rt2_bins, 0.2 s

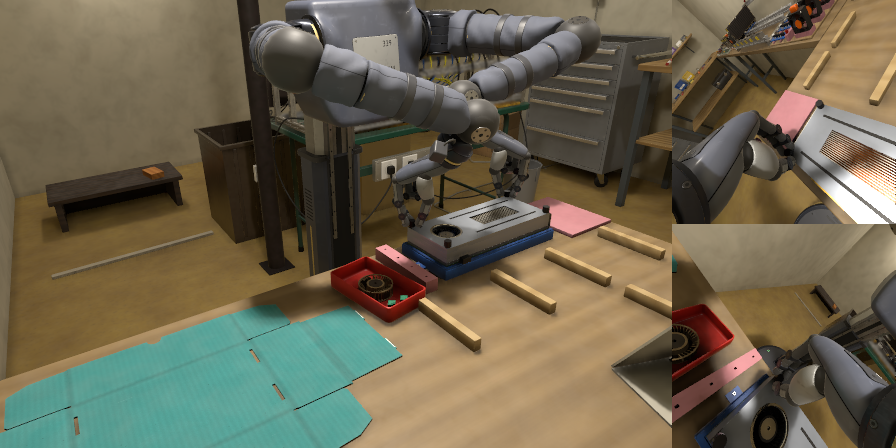R 408 -133 75, -1 0 -100, -92 -38 1, 7, tips 15 32 125, 24 54 126, 7 54 126, -10 41 66, -22 39 60. L 415 123 74, 0 1 -100, -49 -87 -1, 7, tips 15 -34 125, 24 -57 127, 6 -55 126, -10 -40 66, -21 -39 59. Base. Camera 1061 -686 468, -78 46 -43, 53 85 -4

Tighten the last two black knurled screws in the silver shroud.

0 128 128 128 128 128 128 255 129 137 126 127 128 127 127 129 126 128 128 126 129 128 126 128 128 128 128 128 128 255 129 118 126 127 133 127 128 127 127 128 128 127 128 127 127 128 128 128
